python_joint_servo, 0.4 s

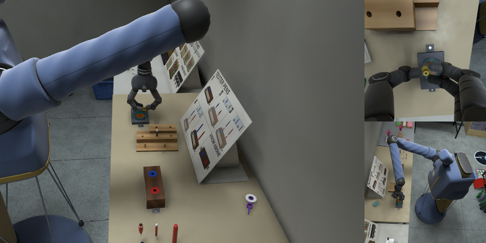R joints 114 9 -109 116 -66 15 36, 581 110 61, -1 -1 -100, -94 33 1, 10, tips 0 -18 158, 15 15 160, -15 16 160. Torso joints 550. Base. Camera 254 -1064 797, 34 77 -55, 93 -36 7
arm.servo_j([1.997, 0.161, -1.906, 2.033, -1.156, 0.268, 0.624])
arm.gripper.move(0.010)
arm.move_thumb(0.000, -0.018, 0.158)
arm.move_index(0.015, 0.015, 0.160)
arm.move_middle(-0.015, 0.016, 0.160)
torso.move(0.550)
base.move(0.000, 0.000, 0.000)

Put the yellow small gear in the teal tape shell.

arm.servo_j([1.967, 0.078, -1.910, 1.976, -1.135, 0.250, 0.527])
arm.gripper.move(0.000)
arm.move_thumb(0.000, -0.013, 0.156)
arm.move_index(0.015, 0.011, 0.158)
arm.move_middle(-0.015, 0.012, 0.158)
torso.move(0.549)
